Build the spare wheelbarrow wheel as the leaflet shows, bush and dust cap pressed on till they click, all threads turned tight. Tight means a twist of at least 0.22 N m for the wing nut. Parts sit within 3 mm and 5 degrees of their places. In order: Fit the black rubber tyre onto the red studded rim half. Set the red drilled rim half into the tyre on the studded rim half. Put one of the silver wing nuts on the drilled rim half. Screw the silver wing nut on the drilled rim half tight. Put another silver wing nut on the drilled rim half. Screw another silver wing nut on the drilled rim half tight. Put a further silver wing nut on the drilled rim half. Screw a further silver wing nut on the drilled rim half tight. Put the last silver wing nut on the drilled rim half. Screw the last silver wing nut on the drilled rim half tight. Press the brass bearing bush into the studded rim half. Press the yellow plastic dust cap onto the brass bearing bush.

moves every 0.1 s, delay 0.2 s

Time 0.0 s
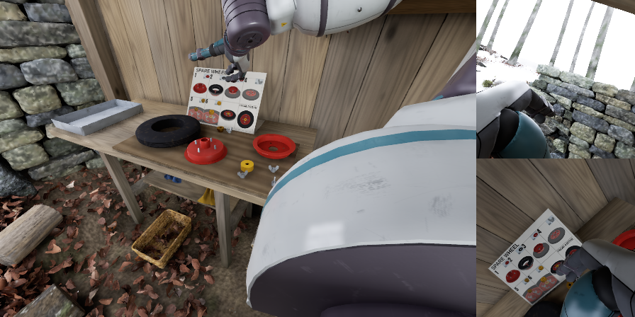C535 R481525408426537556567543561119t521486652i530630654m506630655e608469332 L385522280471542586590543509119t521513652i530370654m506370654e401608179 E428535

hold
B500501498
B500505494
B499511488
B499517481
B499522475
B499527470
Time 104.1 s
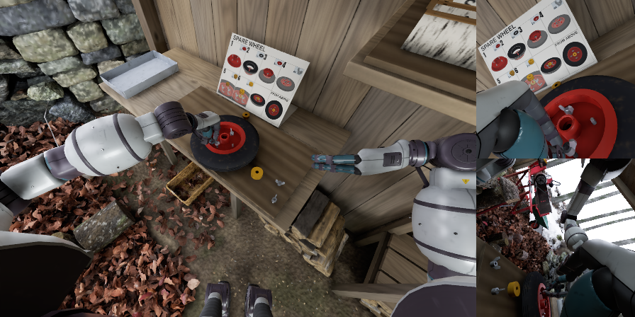C556 R573620327455569556411470465119t521486652i530630654m506630655e614641215 L475648372504600508453509412000t521451653i525432655m509445579e359598289 E505556

L500501501
L501503501
L501505501
L500506500
L500507500
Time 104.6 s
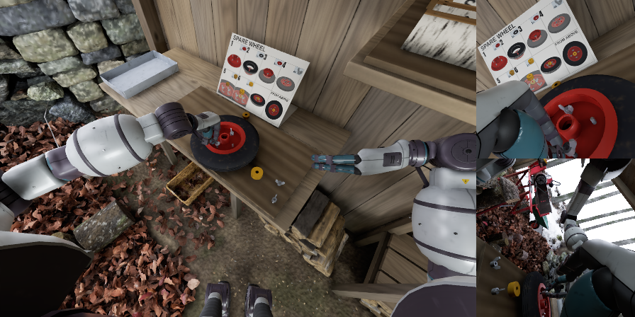C556 R573620327455569556411470465119t521486652i530630654m506630655e614641215 L475649373504600508453509412000t521451653i525432655m509445579e359598289 E505556

L500507499
L500506499t502493498e500499500
L500504500
L500502501
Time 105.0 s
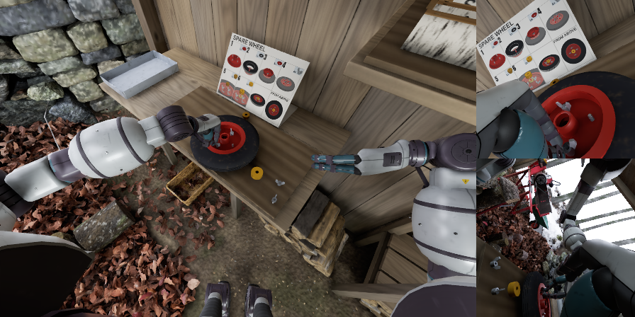C556 R573620327455569556411470465119t521486652i530630654m506630655e614641215 L475652372504600508454509412000t521451653i525432655m509445579e359599289 E505556

L500502500
hold
hold
L502499499498500501500t501497499i500503499
L504499499497500501500t501500500i500501500
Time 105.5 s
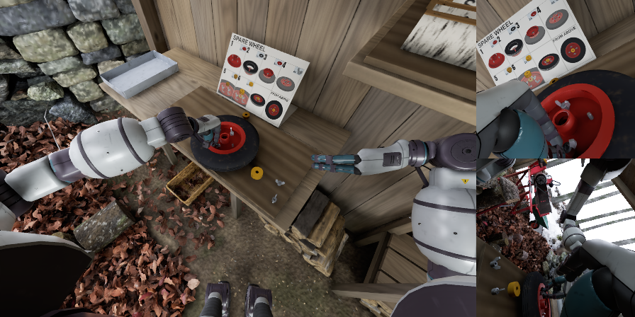C556 R573620327455569556411470465119t521486652i530630654m506630655e614641215 L475652373504600508454509412000t521451653i525432655m509445579e359599289 E505556

L506497498496500502500t500501500i500500499
L507496497496500502500i500499500
L507496497496500502500t500501500
L505498497497502502500i500498500
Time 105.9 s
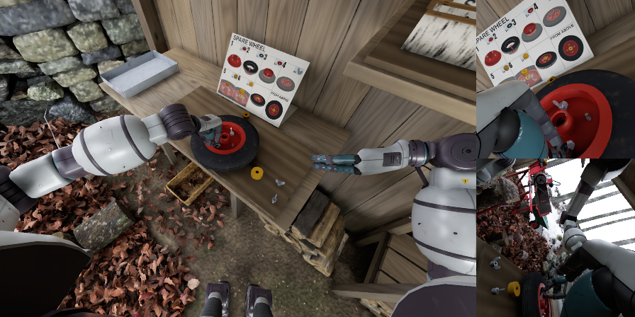C556 R573620327455569556411470465119t521486652i530630654m506630655e615641215 L476652372502600504453504412000t521453653i525431655m509445579e361599291 E505556

L502500499498513501500t501502500i500498500m500500502
L501503500499525501500m500501509
L499503500500533500500m500501506
L500501500500536500500t500501500m500503506
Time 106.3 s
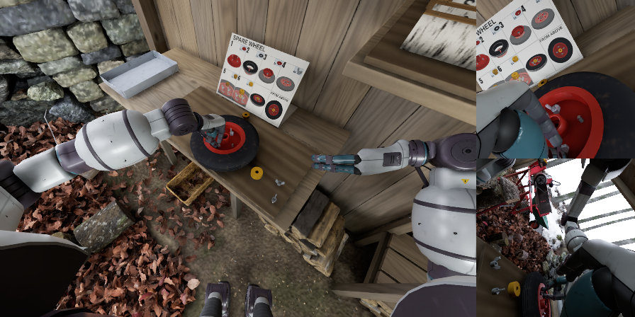C556 R573620327455569556411470465119t521486652i530630654m506630655e614641215 L478652371499600500439500421000t522454653i525429655m509445582e361596294 E505556

L500500501499537500500m500500506
L500500501499538500500e503481517
L500500501499538499500
L500499501499539499500e513492521
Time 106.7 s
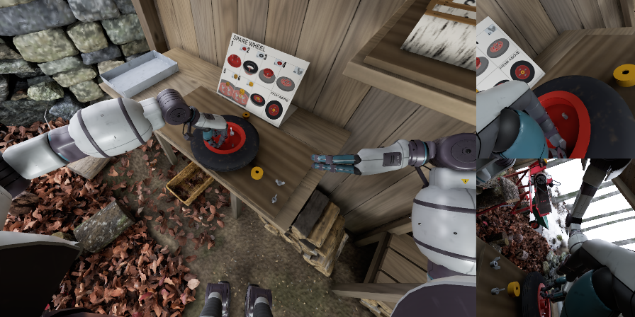C556 R573620327455569556411470465119t521486652i530630654m506630655e614641215 L478652371499600500410499456000t522455653i524428655m509447590e360590298 E505556

L500501500499541500500m500500501
L501500500499544500500t499499500i500502499
L501500500499549501500
L501501500499553501500i500503499
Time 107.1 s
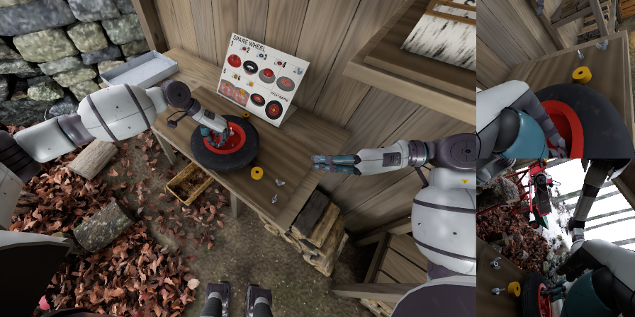C556 R573620327455569556411470465119t521486652i530630654m506630655e614641215 L478652371500600501401500511000t522456653i524427656m509446592e365587306 E505556

L501501500499554501500e544496537
L501500500499554501500t498498499
L501499500500548502500e539486533
L501500500500538502500i500503499
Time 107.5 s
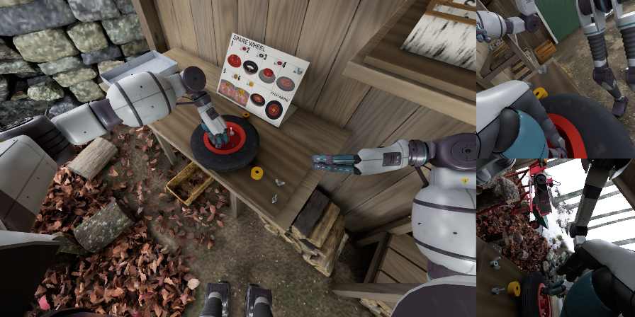C556 R573620327455569556411470465119t521486652i530630654m506630655e614641215 L478652371501600501434500575000t522456654i524428655m509446592e380588318 E505556

L501495500500513502500t498497499
L501491500499485501500
L500487500500461500500
L498487499500448500500i500499501
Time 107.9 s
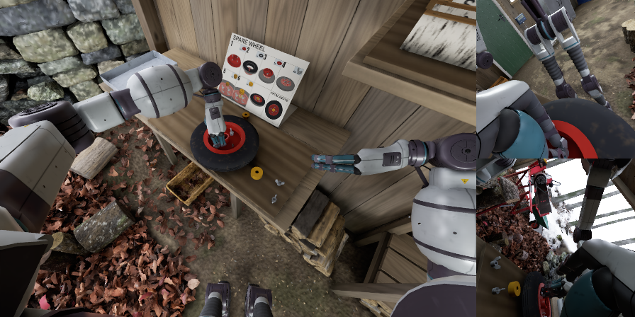C556 R573620327455569556411470465119t521486652i530630654m506630655e614641215 L478651371500600500465500594000t522456653i524430654m509446592e390584327 E505556

L498491499500443499500
L499495500500443498500t501501501
L499499500500447498500e459497465
L499500500501453498500
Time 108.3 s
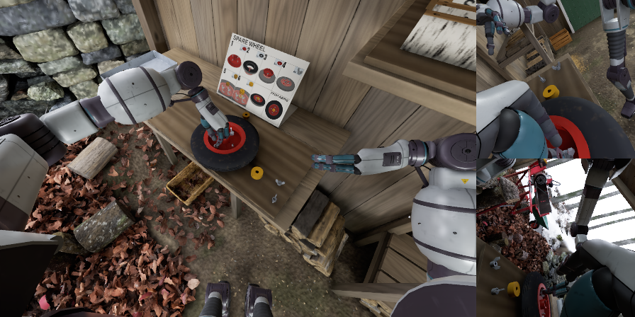C556 R573620327455569556411470465119t521486652i530630654m506630655e615641215 L479647371499600500412499547000t520454653i524429655m509446592e377585317 E505556

L500500500501458498500m500500501
L500500499501460498500e482510473
L500500500501461499500e489520473
L499501499501461499500
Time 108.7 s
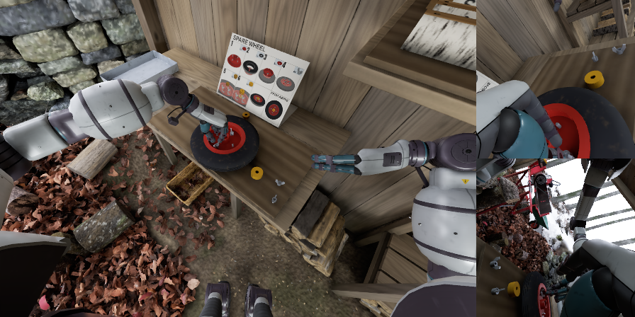C556 R573620327454569556411470465119t521486652i530630654m506630655e614641215 L478646371499600499401499483000t521455654i524429655m509446593e363583305 E505556

L499499500502461500500
L500500500502461500500
L501500500501460500500
L500501500501457500500
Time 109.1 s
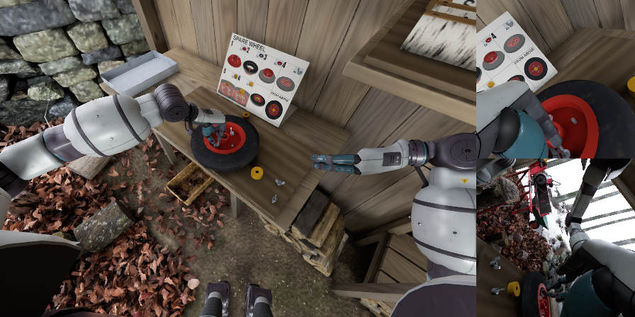C556 R573620327455569556411470465119t521486652i530630654m506630655e614641215 L478646371500600499425499433000t521455654i524429655m509446593e360590297 E505556

L500501500501452500500
L500501499501448501500
L500500499501444501500
L500502499501445501500e553535519
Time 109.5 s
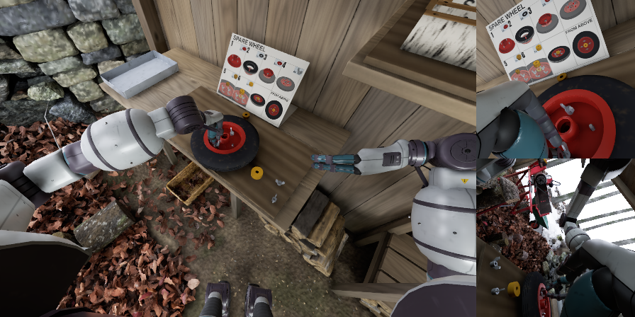C556 R573620327455569556411470465119t521486652i530630654m506630655e615641215 L478647371501600499489499401000t521455654i524429655m509446593e370606296 E505556

L501506499500453502500e549525520
L501509500500467503500e538518513
L501513500500483502500e522512504
L499514499500501502500
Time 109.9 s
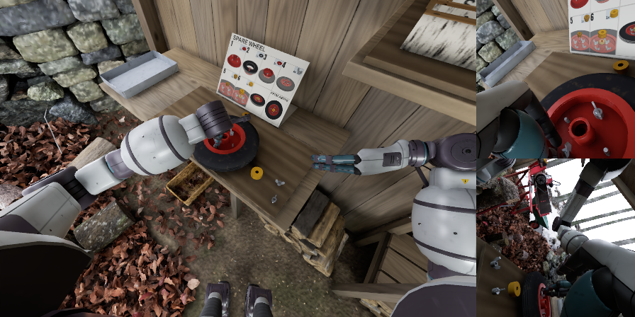C556 R573620327455569556411470465119t521486652i530630654m506630655e614641215 L478648371502600500548499412000t521455654i524429655m509446593e384616300 E505556

L499510499500519502500
L499503500500535501500e464484487
L500500500500549500500
L500500500500556500500i500500499
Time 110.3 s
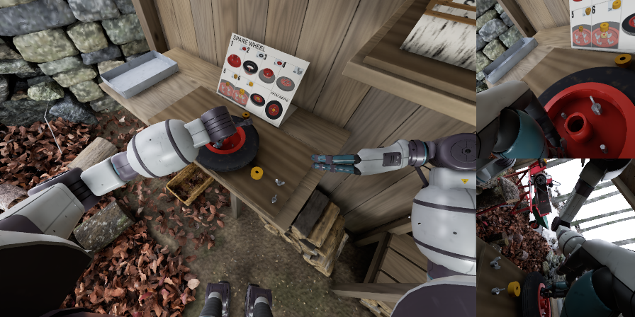C556 R573620327455569556411470465119t521486652i530630654m506630655e614641215 L478652371500600500540500408000t521455654i524428655m509446593e386617300 E505556

L500499500500556499500i500501499
L500499500500552498500t499499499i500502499e461459493
L500499500500547498500
L501499500499543498500i500503499
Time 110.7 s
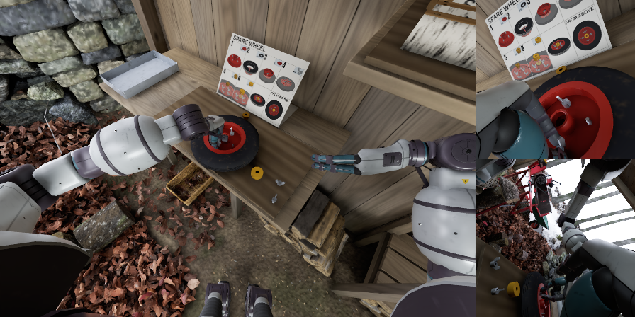C556 R573620327455569556411470465119t521486652i530630654m506630655e615641215 L478652371498600500466499406000t522455654i524426655m509446593e368604295 E505556

L501500500499540498500
L501499501499539499500
L500499500499538499500t500496499i501504499m500500499
L500499500499538499500t501491497i502509497m500500496
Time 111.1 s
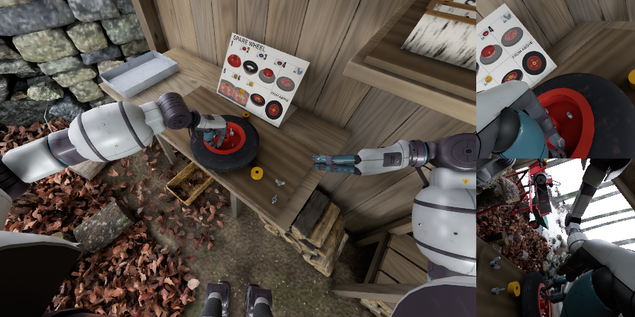C556 R573620327455569556411470465119t521486652i530630654m506630655e614641215 L478652371499600500415499447000t522455653i524427655m509446593e360589298 E505556

L500500500499539499500t501486495i502514495
L501500501499540500500m500500496
L501500500499542500500t500490497i502514495m500500496
L501499500499547500500t501488496i502513495m500500496
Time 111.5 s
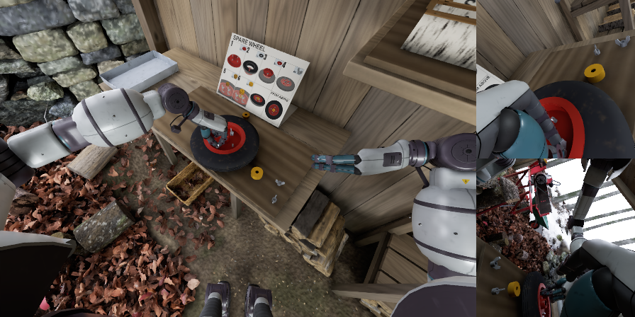C556 R573620327455569556411470465119t521486652i530630654m506630655e614641215 L478652371500600501400500493000t522448651i525432653m509446589e362587303 E505556

L501500500499553501500t501489496i502511496m500500496
L501500500499557501500t501492497i502509497m500500496e546496539
L501500499499558502500t500495498i501506498m500500496
L501500499499552502500t500497499i500504499m500500496e541485535
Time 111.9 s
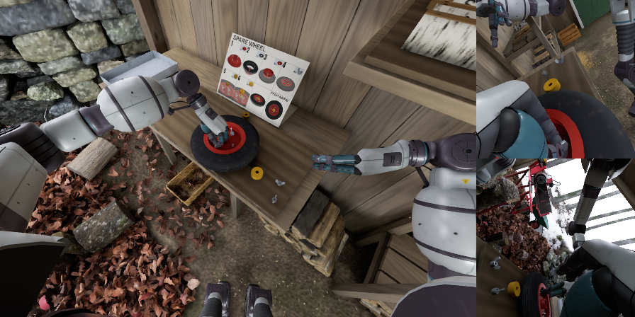C556 R573620327455570556411470465119t521486652i530630654m506630655e615641215 L478652371501600501419500558000t522448651i525434653m509446584e375589314 E505556

L501500499499541502500t500499500i500501500
L500500500500524501500t499500500m500499498
L500500500500510501500t498501500i500499500m500499500
Lt498502501i500498501m500500502
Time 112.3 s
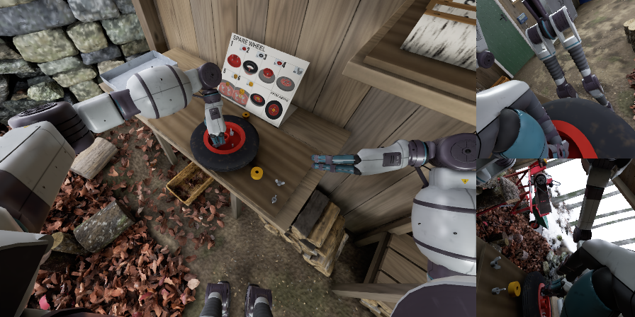C556 R573620327455569556411470465119t521486652i530630654m506630655e614641215 L478652370501600500472500596000t524449652i525434653m509445580e390584327 E505556

Lt498502501m500500504
L500500500500498501500t498502501i499498501m500501505
L500496501500487500500m500501505
L499490501500473500500t499503500m500500504e478498488
